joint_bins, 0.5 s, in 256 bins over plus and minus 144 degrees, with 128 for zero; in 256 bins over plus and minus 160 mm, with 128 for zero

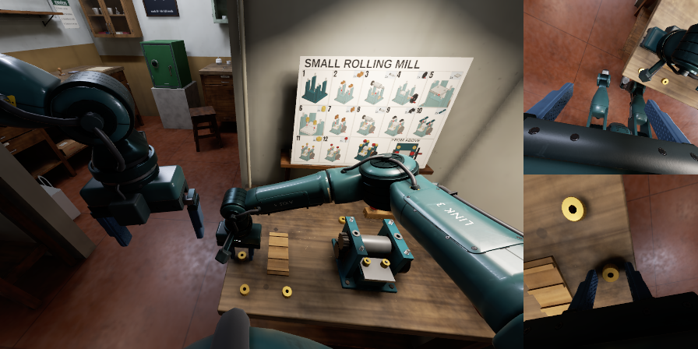R joints 80 10 -107 87 -99 71 -89, 424 10 16, 0 0 -100, 21 98 0, 42. L joints 143 34 -127 126 -54 66 -110, 330 130 270, -1 0 -100, 0 -100 0, 110. Torso joints 427. Base. Camera 115 -10 547, 78 -9 -61, -12 -99 0

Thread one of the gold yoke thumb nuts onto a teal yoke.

128 128 128 128 128 128 128 8 128 128 128 128 128 128 128 255 128 128 128 128
